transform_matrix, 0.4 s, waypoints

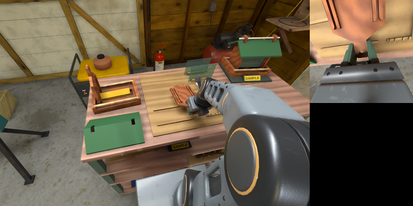R 371 -103 940, 34 1 -94, 2 -100 0, 30. Base. Head -12 48. Camera 17 150 1430, 65 -14 -74, -21 -98 0
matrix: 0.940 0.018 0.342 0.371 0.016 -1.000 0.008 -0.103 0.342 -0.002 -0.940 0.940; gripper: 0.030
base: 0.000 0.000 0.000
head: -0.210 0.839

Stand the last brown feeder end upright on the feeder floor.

matrix: 0.939 0.017 0.344 0.371 0.016 -1.000 0.008 -0.103 0.344 -0.002 -0.939 1.048; gripper: 0.000
